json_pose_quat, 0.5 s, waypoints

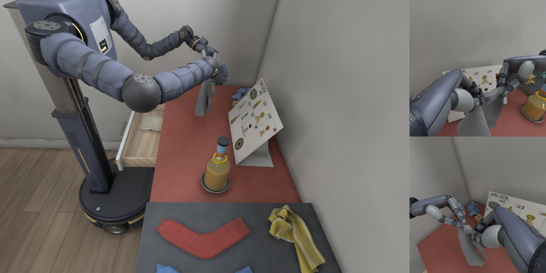R 558 52 1113, -31 66 -68, 90 43 0, 0, tips 14 41 125, 20 51 126, 4 48 125, -13 47 121, -27 49 109. L 557 119 1108, 17 -68 -71, -97 0 -23, 0, tips 15 -40 125, 22 -50 126, 4 -50 126, -13 -47 122, -28 -49 110. Base. Camera 492 -847 1572, 5 73 -69, 100 1 8
{"right": {"position": [0.558, 0.052, 1.113], "rotation": [0.336, -0.489, -0.777, -0.213], "gripper": 0.000, "thumb": [0.014, 0.041, 0.125], "index": [0.020, 0.051, 0.126], "middle": [0.004, 0.048, 0.125], "ring": [-0.013, 0.047, 0.121], "little": [-0.027, 0.049, 0.109]}, "left": {"position": [0.557, 0.119, 1.108], "rotation": [0.179, 0.623, -0.683, 0.336], "gripper": 0.000, "thumb": [0.015, -0.040, 0.125], "index": [0.022, -0.050, 0.126], "middle": [0.004, -0.050, 0.126], "ring": [-0.013, -0.047, 0.122], "little": [-0.028, -0.049, 0.110]}, "base": [0.000, 0.000, 0.000]}

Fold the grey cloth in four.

{"right": {"position": [0.560, 0.044, 1.127], "rotation": [0.208, -0.487, -0.839, -0.126], "thumb": [0.016, 0.058, 0.119], "index": [0.020, 0.039, 0.122], "middle": [0.005, 0.044, 0.124]}, "left": {"position": [0.555, 0.110, 1.107], "rotation": [0.218, 0.640, -0.642, 0.361], "thumb": [0.016, -0.057, 0.118], "index": [0.020, -0.039, 0.121], "middle": [0.005, -0.045, 0.123]}, "base": [0.001, 0.000, 0.000]}
